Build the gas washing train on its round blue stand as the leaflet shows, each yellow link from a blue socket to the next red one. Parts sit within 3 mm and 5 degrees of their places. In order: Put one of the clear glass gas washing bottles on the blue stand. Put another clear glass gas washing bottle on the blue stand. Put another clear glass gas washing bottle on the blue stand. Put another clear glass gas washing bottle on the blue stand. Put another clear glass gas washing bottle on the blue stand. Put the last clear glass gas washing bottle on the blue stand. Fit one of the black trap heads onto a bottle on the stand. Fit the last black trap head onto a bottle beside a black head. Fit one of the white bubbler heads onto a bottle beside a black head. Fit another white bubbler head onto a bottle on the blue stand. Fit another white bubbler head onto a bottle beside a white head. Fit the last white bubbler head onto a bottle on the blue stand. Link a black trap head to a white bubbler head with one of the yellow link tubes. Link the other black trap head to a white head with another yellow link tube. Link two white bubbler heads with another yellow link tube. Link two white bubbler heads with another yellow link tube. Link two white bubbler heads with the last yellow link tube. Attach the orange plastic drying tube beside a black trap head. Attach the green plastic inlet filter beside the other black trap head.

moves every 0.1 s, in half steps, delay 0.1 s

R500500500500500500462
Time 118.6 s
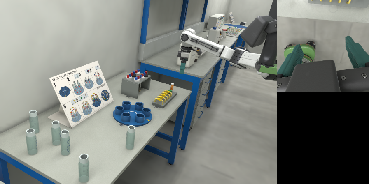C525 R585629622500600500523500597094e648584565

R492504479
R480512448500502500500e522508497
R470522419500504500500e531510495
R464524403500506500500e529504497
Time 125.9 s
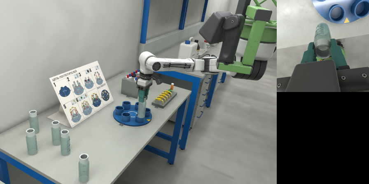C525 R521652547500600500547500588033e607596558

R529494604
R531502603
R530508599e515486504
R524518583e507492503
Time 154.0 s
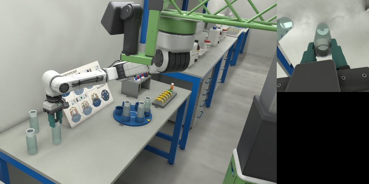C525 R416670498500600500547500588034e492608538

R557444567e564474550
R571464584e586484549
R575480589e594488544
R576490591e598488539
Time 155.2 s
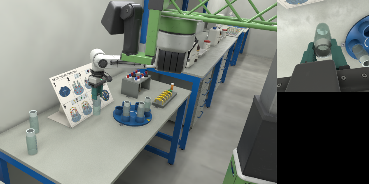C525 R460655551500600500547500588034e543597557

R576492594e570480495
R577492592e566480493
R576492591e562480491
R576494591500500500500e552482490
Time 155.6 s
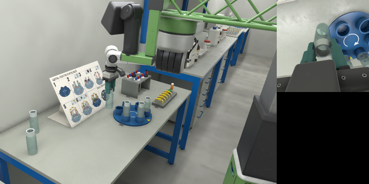C525 R475654570500600500547500588034e559593556

R576494591e545482491
R576498591e539482492
R575502589e530484494
R563514576
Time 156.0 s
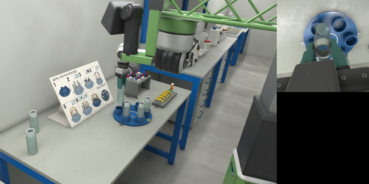C525 R489653587500600500547500588034e568589555

R547524557
R526520530
hold
R500500500
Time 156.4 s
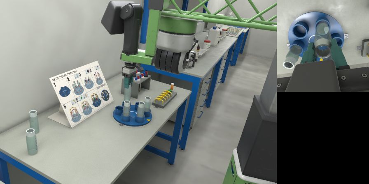C525 R499657600500600500547500588034e571589554

hold
hold
R499506498
R499512498
R499520498
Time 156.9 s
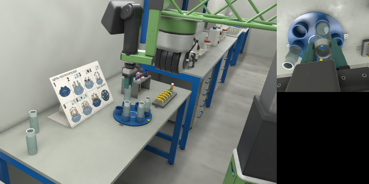C525 R499658600500600500547500588034e571590554

R500526500
R500534500
R500540500500500500504
R500536500
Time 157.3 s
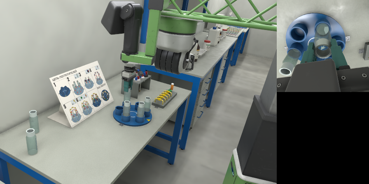C525 R499664600500600500547500588034e570593553

R500528500e494510499
R500518500e497504500
R500512500e498500501
R500506500e500500500
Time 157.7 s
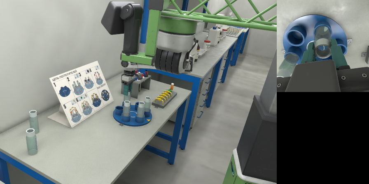C525 R499669600500600500547500588034e569595552

Re500502500
hold
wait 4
R500502500500500500518
hold
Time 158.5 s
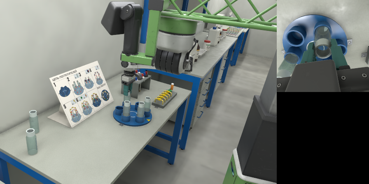C525 R499670600500600500547500588034e569596552

hold
R500500500
R499496498
R499488498500500500504
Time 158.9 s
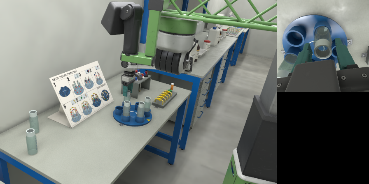C525 R499670600500600500547500588052e569596552

R502464499
R497440495
R476434476500502500500
R448444451e488478511
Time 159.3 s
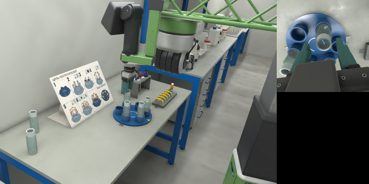C525 R498663599500600500547500588056e570593553

R427464431500504500500e476488512
R419480423500506500500
R416492419500506500500
R416496419500506500500
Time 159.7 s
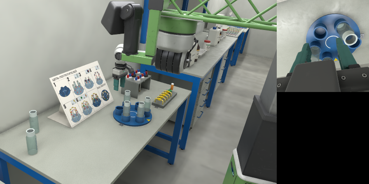C525 R483655585500600500550500586056e565590555

R415498418500506500500e439514511
R415498418498506501500e435510512
R414498419498506501500
R415498421500506500500
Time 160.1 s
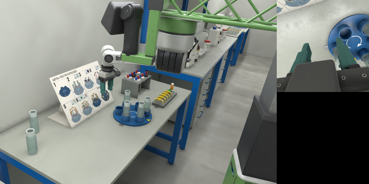C525 R466654568500600500554500584056e553593557

R413498422500506500500
R413498422500506500500e414508499
R413498422500506500500e411508494
R413498422500506500500e407506490
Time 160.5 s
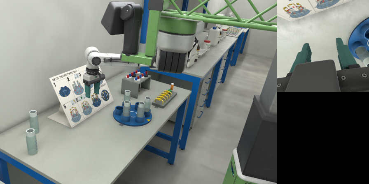C525 R450654553500600500557500582056e536596558

R412500423498506501500e406506485
R410498424500506503500e403504480
R408500425501506502500e401502474
R408500428500506500500e401500467
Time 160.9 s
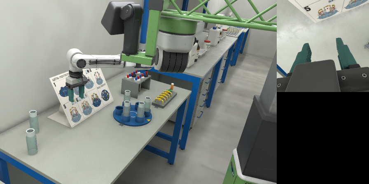C525 R430654535500600500561500579056e516597555

R406500432500506500500e401498460
R404502436500506500500e402494454
R398508452500506503500e400492448
R392512471500506503500e403486441
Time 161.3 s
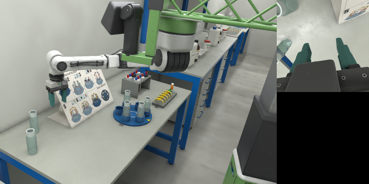C525 R410654521501600500565500576056e495596546

R389518488501506502500e403484431
R390526497501504502500e403484421
R409536503501504502500
R435538504
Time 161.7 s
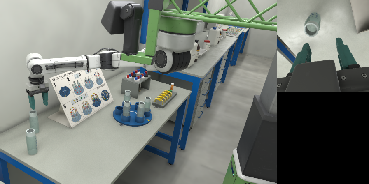C525 R387659517501600500568500574056e474593532

R466526504
R488510504
hold
hold
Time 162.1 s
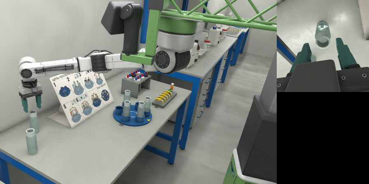C525 R381664518500600500568500573056e466593522

hold
hold
R500526500
R500548500500500500472
R502546499
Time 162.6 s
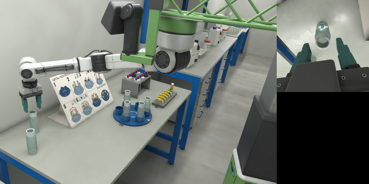C525 R381665518500600500568500573056e466594521

R502526499
hold
hold
hold
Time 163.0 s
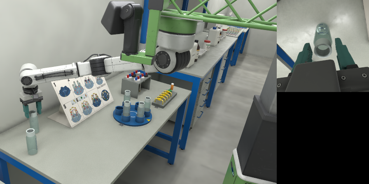C525 R381672518500600500568500573052e466597519

hold
R500500500
hold
R500500500500500500494
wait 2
R506466501
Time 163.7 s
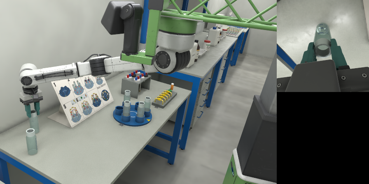C525 R381672518500600500568500573033e466597519

R516434498e521474544
R544420496e544476569
R572430491e565490579
R592442489e580502579
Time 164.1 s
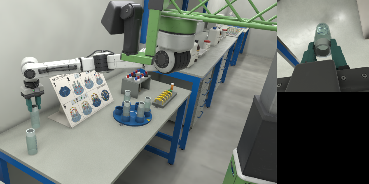C525 R385662517500600501568500573033e470594527

R602454489e584506571
R610466493e587514561
R613474501e592516555
R613480511e596514550
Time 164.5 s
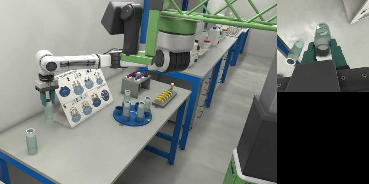C525 R405652516499600501568500573033e487595542

R612484524e597510544
R608486539e604508540
R605490548e606506533
R599494557e607504527
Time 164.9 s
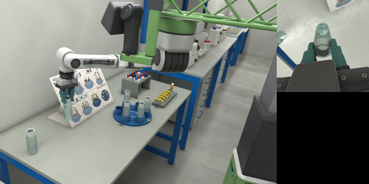C525 R428648521499600500568500573033e508598552

R596498564499500498500e608500522
R592500572e606498516
R587500576e603496508
R584504578e597494503
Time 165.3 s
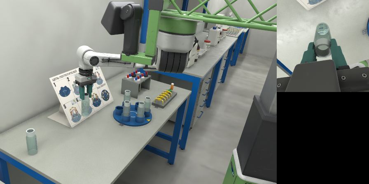C525 R445648532499600500568500573033e530598557

R582504579e592490499
R580506583e587490495
R577506585e582488491
R574508588
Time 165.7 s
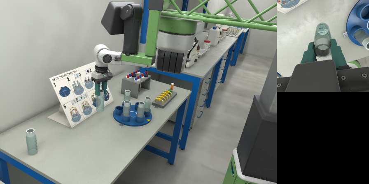C525 R463648548500600500568500573033e550597557

R572508589
R572512589
R568516587
R558526572e536496489
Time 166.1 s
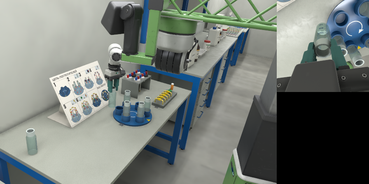C525 R478650567500600499568501573033e564595554

R542534553e523500491
R523524530
R510510510
hold
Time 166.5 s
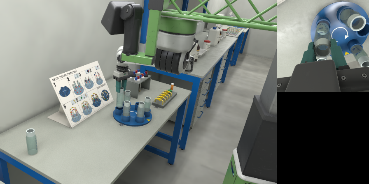C525 R489657581500600500568500573033e570595552

hold
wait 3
R497498500
hold
R500498500
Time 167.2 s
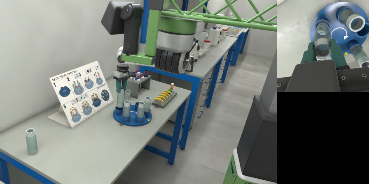C525 R489657581500600500568500573033e570595552

hold
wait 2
R500504500
R500512500
R500522500
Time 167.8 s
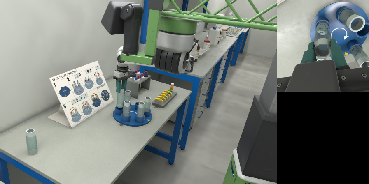C525 R489657581500600500568500573033e570595552

R500526500
R502534499
R500540497
R500536500
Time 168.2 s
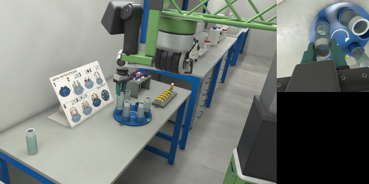C525 R489663581500600500568500573033e569598551

R500528500
R500520500
R500512500
R500506500
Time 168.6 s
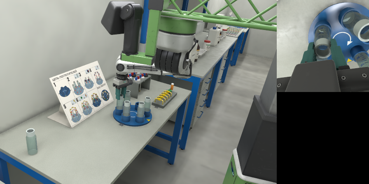C525 R489669581500600500568500573033e568602550

hold
hold
R500500500500500500519
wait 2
R500498500
R500496500
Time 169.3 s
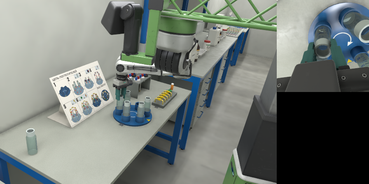C525 R489670581500600500568500573033e568602550

R500488500500500500518
R502464499e504478509
R495442493e505466514
R475436471500502500500
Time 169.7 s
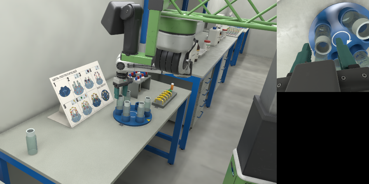C525 R489665581500600500568500573056e569600550

R449448445500504500500
R430470425500506500500
R421486416500506500500
R419498413499506498500e430514512
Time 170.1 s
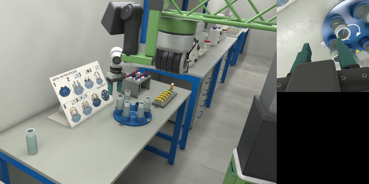C525 R478656569500600500571500571056e564598553

R419502413500506500500e425514511
R419504413500506500500e421518506
R419502413498506501500e416520503
R417500414498506501500e411516499
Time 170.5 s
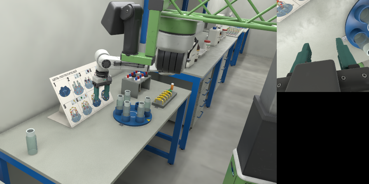C525 R461656551500600500574500568056e549601555

R419502413500506500500e408518494
R419504413500506500500e404516489
R417504414500508500500e402514483
R417502414500508503500e403512477
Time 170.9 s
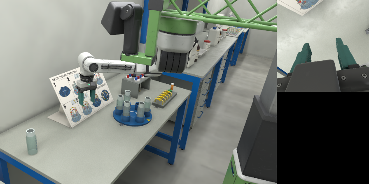C525 R444657532501600500577500564056e530604554

R419502413500506503500e403510473
R419502413500506500500e401506467
R419502413500506500500e399504461
R419502413500506500500e403500456
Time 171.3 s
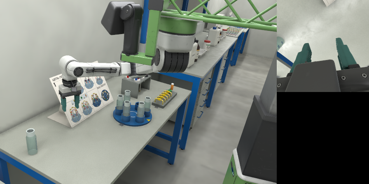C525 R428657514501600500580499560056e509606548

R419502413500506503500e407498451
R419502413500506503500e408494445
R420502414500506500500e410492438
R420506414500506500500e413490432
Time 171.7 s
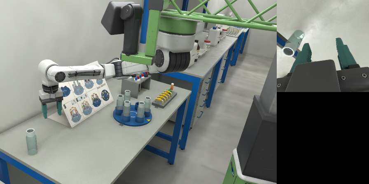C525 R411658496500600500583500556056e489606538

R421510416501506502500e419490427
R433522429500506503500e437496434
R450530447
R473522472
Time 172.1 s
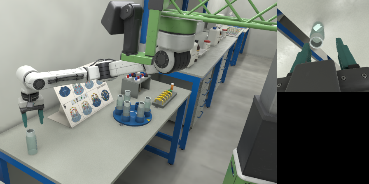C525 R396661479501600500585500553056e472604523

hold
R500500503
hold
hold
